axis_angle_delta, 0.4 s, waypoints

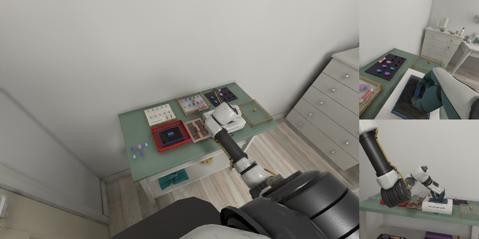R 445 -502 75, 44 -7 -89, -7 -100 4, 15, tips 15 25 124, 15 66 126, 7 45 64, -10 43 57, -22 41 52. Base. Camera 66 -40 691, 57 -29 -77, -45 -89 0

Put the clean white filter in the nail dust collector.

position: -0.2 -0.2 -2.2; rotation: 0.62 -0.78 0.00 2.5; gripper: 0.0; thumb: 0.0 0.5 -0.1; index: 0.1 -0.7 -0.1; middle: 0.0 0.0 -0.1; ring: 0.0 0.0 -0.1; little: 0.1 0.0 -0.1
base: 0.0 0.0 0.0
